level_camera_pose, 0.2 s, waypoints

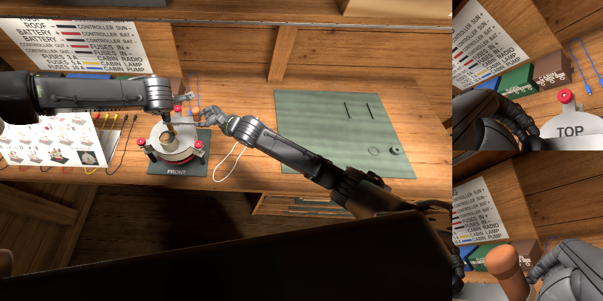R -92 515 410, -86 50 3, 4 0 100, 9, tips 13 24 104, 13 54 105, 5 38 52, -9 36 47, -18 35 43. L -193 495 413, 0 100 0, 52 0 -85, 19, tips 13 -22 104, 20 -53 105, 5 -55 105, -8 -34 54, -18 -33 49. Base. Camera 1568, 0 87 50, 100 0 0
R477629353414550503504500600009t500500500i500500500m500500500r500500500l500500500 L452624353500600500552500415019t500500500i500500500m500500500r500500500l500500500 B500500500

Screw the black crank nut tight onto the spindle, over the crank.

R477629352413550503504500600000t504530487i505470485 L452624353500600500525500403002t501482494i499509497m499508497r500500497l501500497
